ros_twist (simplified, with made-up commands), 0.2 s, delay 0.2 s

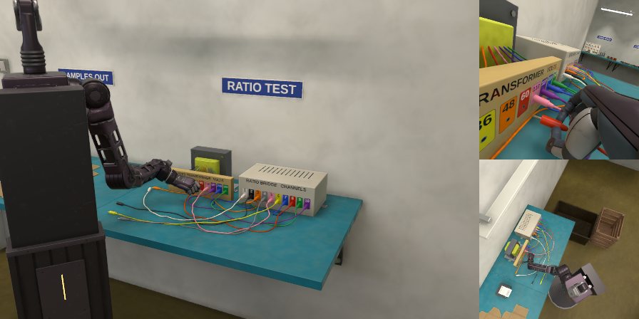R 260 -557 39, 19 -48 -86, -71 -67 22, 3, tips 15 28 90, 15 47 92, 6 38 53, -9 36 48, -18 35 43. Base. Camera -1385 -18 724, 87 -40 -30, -42 -91 0

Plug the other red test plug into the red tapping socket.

twist: {linear: {x: 0.000, y: 0.000, z: 0.000}, angular: {x: 0.00, y: 0.00, z: 0.00}}
gripper: {position: 0.000}
thumb: {thumb_x: 0.000, thumb_y: 0.000, thumb_z: 0.000}
index: {index_x: 0.000, index_y: 0.000, index_z: 0.000}
middle: {middle_x: 0.000, middle_y: -0.005, middle_z: 0.005}
ring: {ring_x: 0.000, ring_y: 0.000, ring_z: 0.000}
little: {little_x: 0.000, little_y: 0.000, little_z: 0.000}
cmd_vel: {linear: {x: 0.000, y: 0.000}, angular: {z: 0.00}}
